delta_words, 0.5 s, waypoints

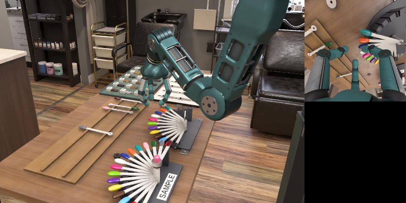R 4 413 915, -3 100 -2, 21 -1 -98, 40, tips 0 -28 152, 24 14 153, -25 14 152. Base. Camera 1401, 0 42 91, 100 0 0

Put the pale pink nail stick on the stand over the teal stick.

R left 127 down 27 away 64 tipaway 1 ccw 22 tipright 1 open 1t500499501i500500500m500500500 B500500500
